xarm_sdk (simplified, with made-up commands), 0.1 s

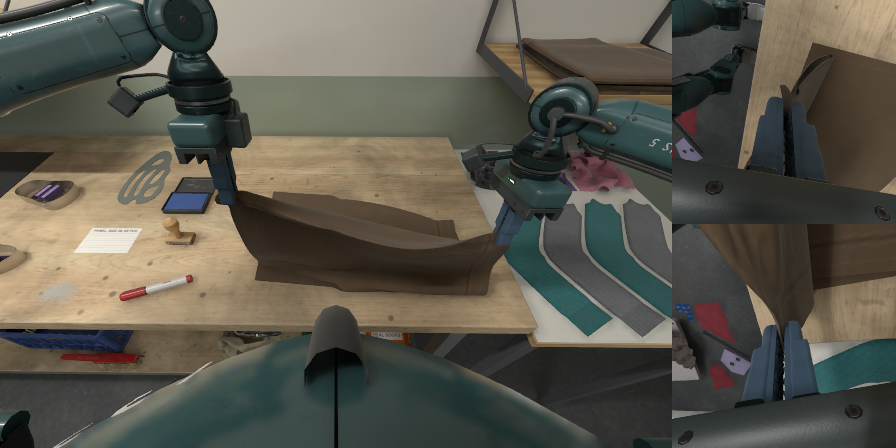R 399 -282 819, -20 0 -98, 98 1 -20, 4. L 408 159 907, -20 1 -98, 98 -1 -20, 4. Base. Head 0 49. Camera 108 0 1183, 66 0 -75, 0 -100 0
right.set_servo_cartesian([399.3, -282.4, 818.7, -168.4, 0.1, 90.7])
right.set_gripper_position(28)
left.set_servo_cartesian([408.4, 159.0, 907.1, -168.7, -0.4, 89.4])
left.set_gripper_position(30)
base.move(0.0, 0.0, 0.0)
head.move(0.0, 48.8)

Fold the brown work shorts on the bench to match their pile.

right.set_servo_cartesian([387.4, -282.4, 822.7, -167.9, 0.1, 90.8])
right.set_gripper_position(42)
left.set_servo_cartesian([390.6, 159.0, 915.0, -168.1, -0.4, 89.4])
left.set_gripper_position(0)
head.move(0.1, 48.7)
